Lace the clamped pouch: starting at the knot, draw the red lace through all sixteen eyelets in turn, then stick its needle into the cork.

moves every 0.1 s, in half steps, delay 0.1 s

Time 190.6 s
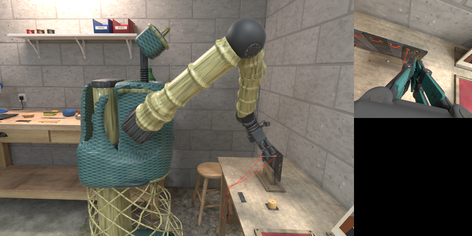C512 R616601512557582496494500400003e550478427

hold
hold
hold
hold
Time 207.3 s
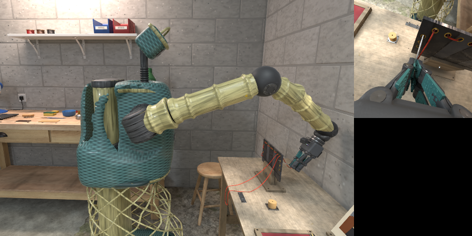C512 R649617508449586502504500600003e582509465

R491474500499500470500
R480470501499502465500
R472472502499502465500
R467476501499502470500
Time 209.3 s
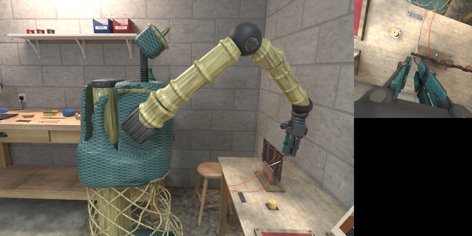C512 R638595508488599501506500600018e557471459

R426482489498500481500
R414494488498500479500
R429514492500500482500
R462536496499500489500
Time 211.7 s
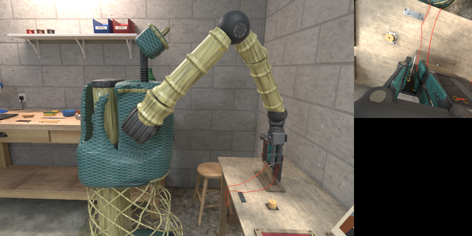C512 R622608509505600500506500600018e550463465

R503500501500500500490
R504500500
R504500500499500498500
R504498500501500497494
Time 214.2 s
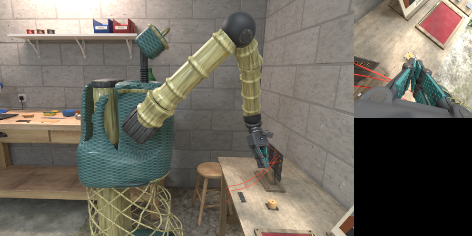C512 R604609496524589460414499448003e550467450

R529514546503396501500e496514451
R528514549505402502500e500520449
R530512548505414502500e503522452
R531506532503440501500e504520467
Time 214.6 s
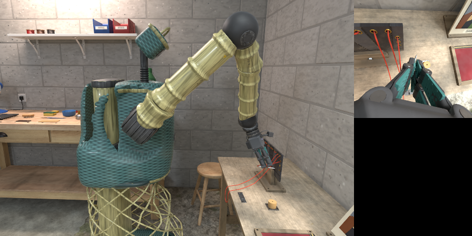C512 R611612506542590487473499404003e551471441

R530502516503468501500
R520500508503486501500
hold
hold
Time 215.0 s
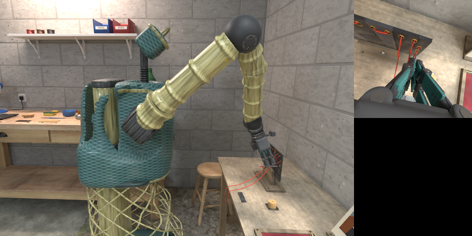C512 R616612509543590498494500400003e551473439

hold
hold
hold
hold
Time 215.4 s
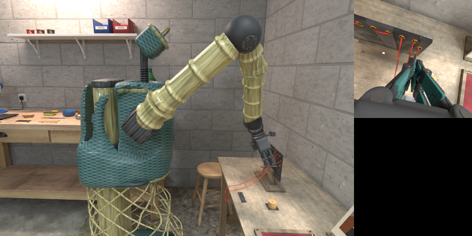C512 R616612509543590498495500400003e551473439

hold
hold
hold
hold
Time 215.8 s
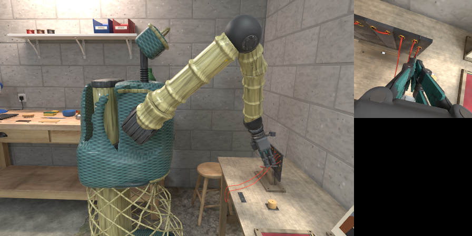C512 R616612509543590498495500400003e551473439

hold
hold
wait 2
R505498502
R510498502499500498500
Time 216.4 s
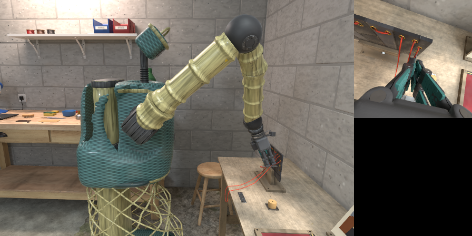C512 R617612509543590498494500400003e551473439

R512500501498500496500
R512500501499500494500
R511500499500500491500
R508504498498500483500
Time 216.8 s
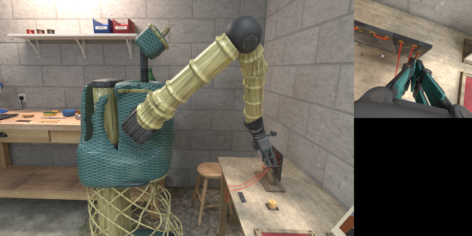C512 R619612509547588497495500400003e552473440

R509508500498500474500
R510508502499500470500
R509506500499500467500
R509506500499500467500
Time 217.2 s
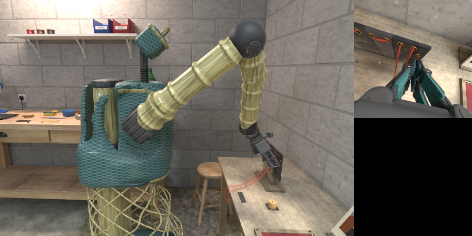C512 R621614509565576496494500400003e556479438

R505504502499500476500
hold
hold
hold
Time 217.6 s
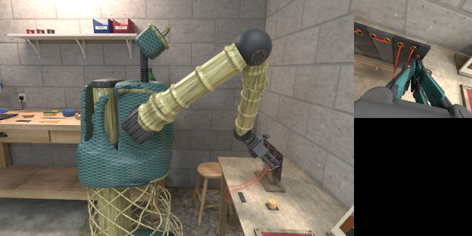C512 R622615509573569496494500400003e559483437

R500500500500500500512
hold
hold
hold
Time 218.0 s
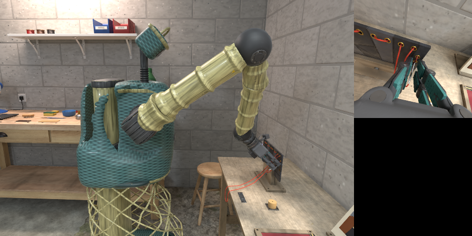C512 R622615509573569496494500400018e559483437

R500500500
R491498500500500504500e495496494
R480496501500500509500
R467502501502500517500
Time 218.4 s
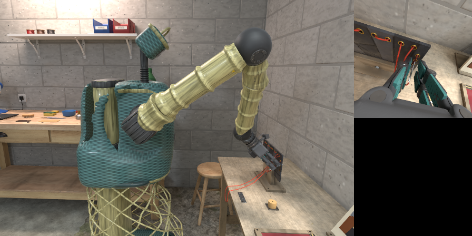C512 R620614509570571496494500400018e558481437

R456514501502500526500
R456524501502500528500
R465530501501500524500e499496507
R482530500502500517500
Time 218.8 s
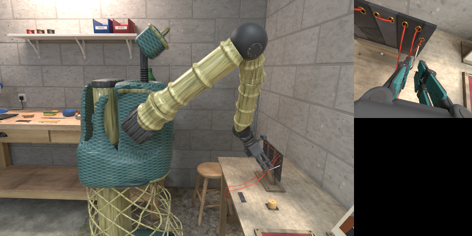C512 R611619509556583497495500400018e556478438

R498528501
R504518500499500503500
hold
hold
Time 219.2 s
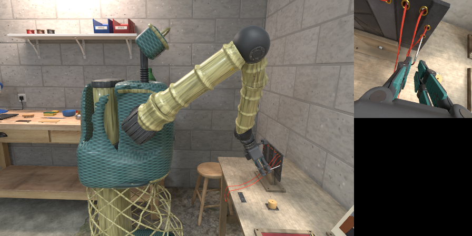C512 R611623509553585497494500400018e558480439

hold
R501500502500502500500
R501500502500502500482
R501500502500502500500
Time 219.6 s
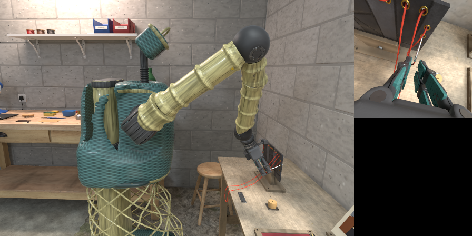C512 R611623509553585497494500400016e558480439

hold
hold
R500498500499500503500
R500490500501500515500
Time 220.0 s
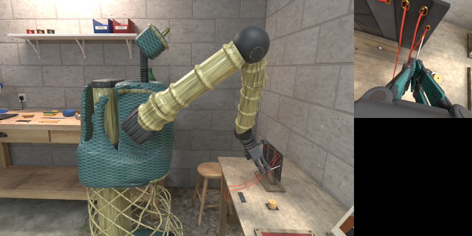C512 R611623509552585496493500400003e558480440

R504480498502500526500e476462514
R513472498502500532500e479476497
R521472498502500532500e488496479
R530474499502498532500e501518466
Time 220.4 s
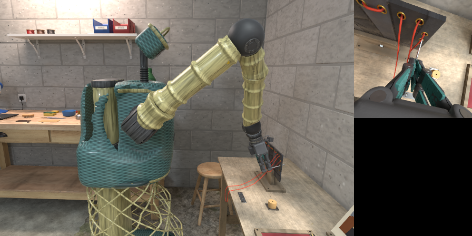C512 R614618509533594497493500400003e554475440

R535478499503498530500
R535484499502500523500
R530492499502500517500
R521496498
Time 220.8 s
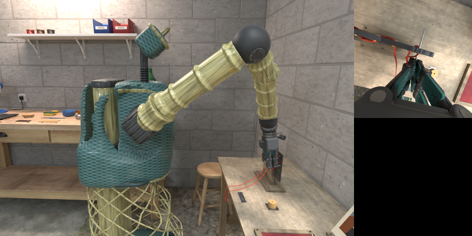C512 R621614509515599499494500400003e557483433

R511498499
R504498500
R503498501499500498512
hold
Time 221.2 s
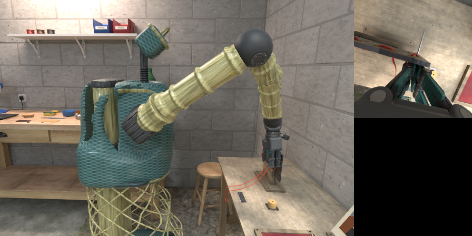C512 R622614508514599499494500400005e558484432

hold
hold
R501498502
R499478503
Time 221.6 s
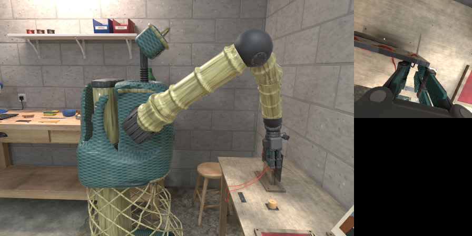C512 R622614508514599499494500400018e558484432

R496454502
R494432501
R493422499e465474479
R506428499500500504500
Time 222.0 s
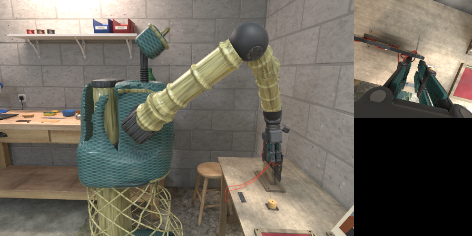C512 R621601508514599499494500400018e552478429

R524442499500500509500
R557468499501500515500
R583490497502502521500
R583512497500500522500
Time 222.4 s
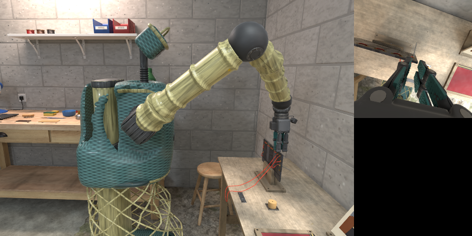C512 R632592508503600500494500400018e556483429

R564528498500500518500e553558521
R529542499
R503554501501500502500
R491562500
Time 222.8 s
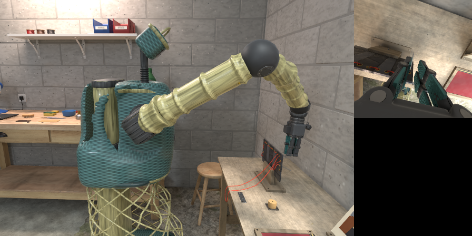C512 R640601507494600500494500400018e564493432

R490562503
R492556502
R494542501
R496524500
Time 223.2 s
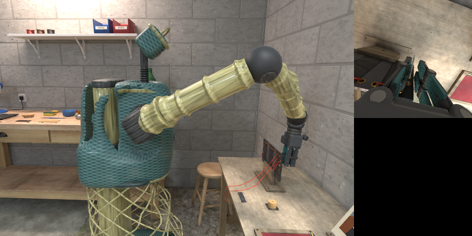C512 R639613508494600500494500400018e567497433

hold
R498500501
hold
hold
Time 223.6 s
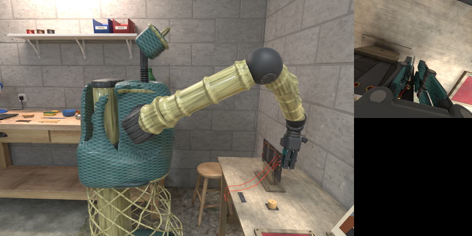C512 R638614508495600500494500400018e567497433

hold
hold
R496498502500500500490
R494500501499500498500
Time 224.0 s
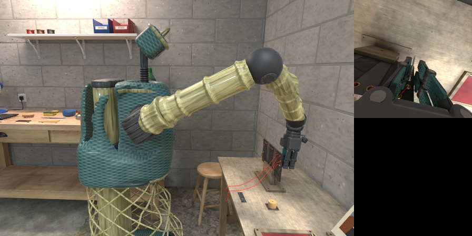C512 R638614508495600500494500400017e567497433

R496500500
R497498499500500500494
hold
R498500501
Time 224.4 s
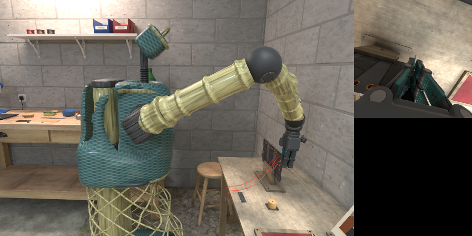C512 R637614508495600500494500400003e567497433

hold
R500500500499500498500
R503500501498500492500e496496495
R510500502499500485500e493488499
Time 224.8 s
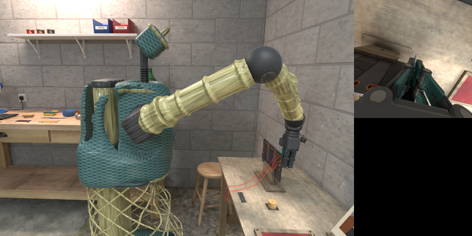C512 R638614508498600500494499400003e567496433

R524502499499500476500e491478509
R540502496499506470500
R557494481492534466500
R569490464490566465500
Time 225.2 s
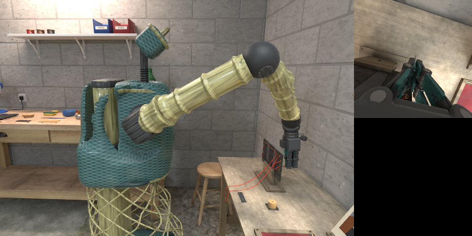C512 R646614505518598496483499401003e565490439

R567488459486584467500e499448612
R553492454483592475500
R540498454482598482500
R528500457484602486500e524510608
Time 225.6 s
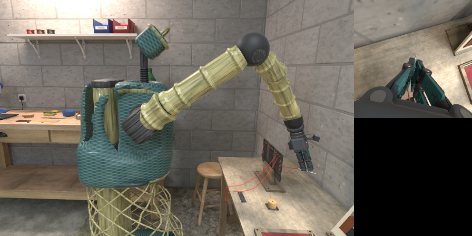C512 R658613495525592470424499435003e566483463

R513502467487604491500e529528586
R501502475489604496500e531540567
R489504487491604500500e532548551
R479506503494606501500e531550536
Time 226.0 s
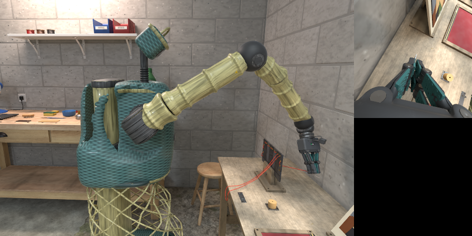C512 R659613490497589454400501508003e573490477

R475506517496606502500e528548522
R471508523499606503500e523544506
R470510535500606500500e519536498
R471512550502606499500
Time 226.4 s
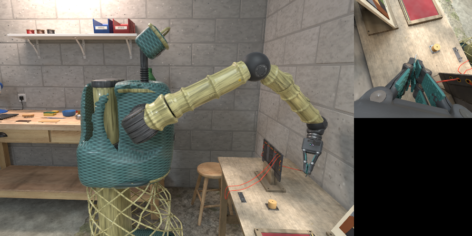C512 R653615495465588469436501577003e578499480

R473512558504600498500
R473510558504592498500
R471506545502572499500
R467502527502542499500
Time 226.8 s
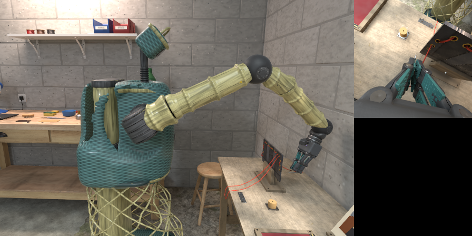C512 R647618506456590498497501600003e578499478

R476500514502520499500
R489498505
hold
hold
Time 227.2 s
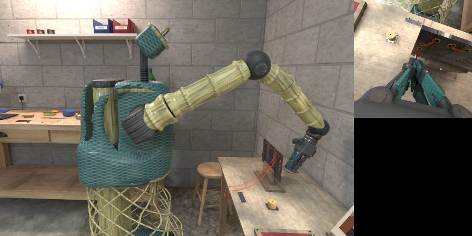C512 R644618508456590503506500600003e576496477

hold
R496496502
R495496503499500503500
R490498503500500504500
R487500502501500506500
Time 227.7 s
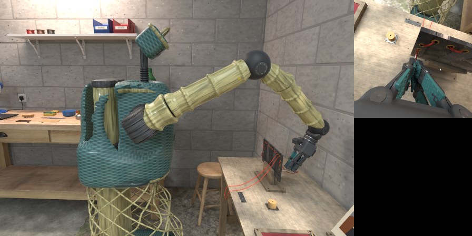C512 R643617508455589502506500600003e576496477

R489502501501500511500
R491504500502500517500
R492508502501500524500
R492508502501500529500
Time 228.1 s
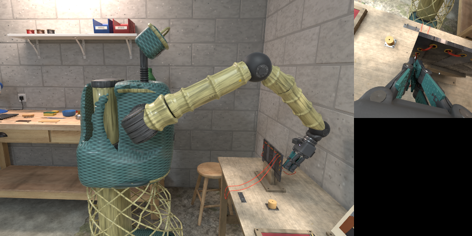C512 R641618508446584503506500600003e579502477

R490508503502500532500
R489506501503500534500
R493504499501500524500
hold
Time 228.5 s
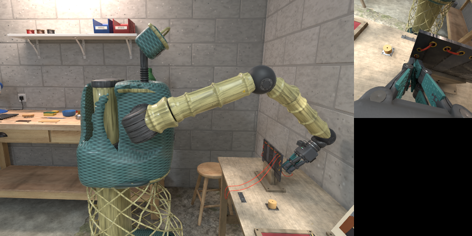C512 R639620509428570504506500600003e584514478

hold
hold
R500500500500500500512
hold
